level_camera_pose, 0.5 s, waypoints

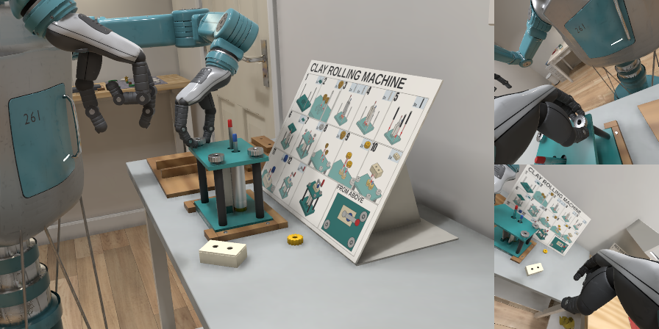R -170 130 660, 0 100 0, 100 0 8, 24, tips 15 19 125, 15 74 125, 6 43 74. L -113 244 995, 0 100 -1, 74 1 67, 19, tips 15 -30 124, 25 -64 126, 6 -64 125. Base. Camera 393, -2 29 96, 100 8 0
R457532415500600500600500508024t500500500i500500500m500500500 L472561499500600499574501567019t500500500i500500500m500500500 B500500500

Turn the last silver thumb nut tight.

R457532415500600500600500508025m500501500 L472561499500600500599500515004t500484495i498511497m500510496
